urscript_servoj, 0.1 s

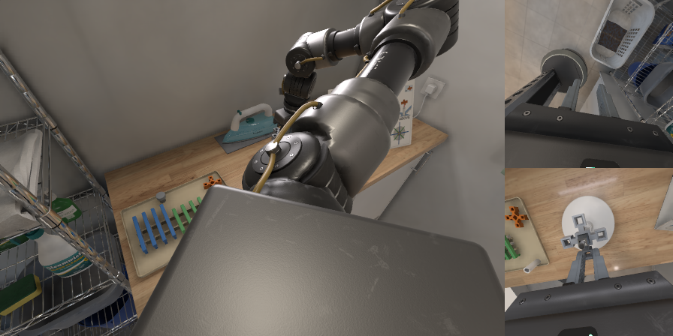R joints 58 123 -86 108 -58 6 -61, 131 -712 1127, 7 -6 -100, -66 -76 0, 16. L joints 88 26 -114 128 -71 -16 69, 372 189 1024, 0 0 -100, 87 -50 0, 32. Torso joints 929. Head -74 46. Camera 72 -78 1626, 19 -67 -72, -96 -28 0
servoj([1.0065, 2.1422, -1.4975, 1.8789, -1.0047, 0.1108, -1.0578]) # right
rq_move(219) # right
servoj([1.5339, 0.4611, -1.9908, 2.2327, -1.2388, -0.2875, 1.2085]) # left
rq_move(181) # left
set_torso([0.929])
set_head([-1.2912, 0.8006])

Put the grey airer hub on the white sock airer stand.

servoj([1.0548, 2.1040, -1.6055, 1.8582, -0.9482, 0.0625, -1.0685]) # right
rq_move(255) # right
servoj([1.5357, 0.4609, -1.9901, 2.2337, -1.2396, -0.2855, 1.2098]) # left
set_head([-1.2899, 0.8007])
